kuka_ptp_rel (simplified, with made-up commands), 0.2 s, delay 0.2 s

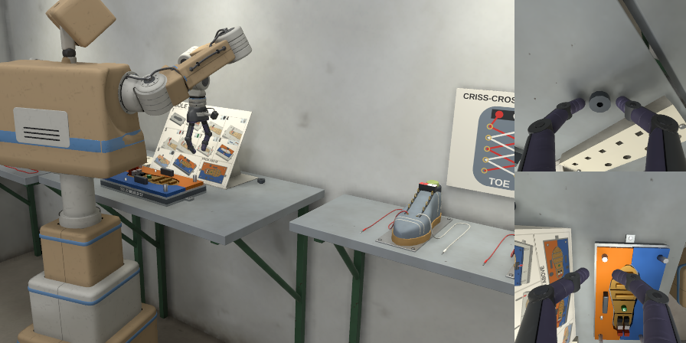R joints 123 33 -116 119 -70 20 10, 349 -239 162, 0 0 -100, -96 28 0, 30, tips 0 -23 146, 0 24 146. L joints 96 28 -125 65 -49 20 -12, 518 292 20, 12 -17 -98, 83 56 0, 41, tips 0 29 146, 0 -28 147. Torso joints 528. Base. Camera -1235 -1091 593, 89 36 -28, 37 -93 0

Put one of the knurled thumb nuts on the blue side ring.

L: GRIP(29.0)
L: SET_thumb({thumb_x 0.0, thumb_y -2.1, thumb_z 0.0})
L: SET_index({index_x 0.0, index_y 1.7, index_z 0.0})
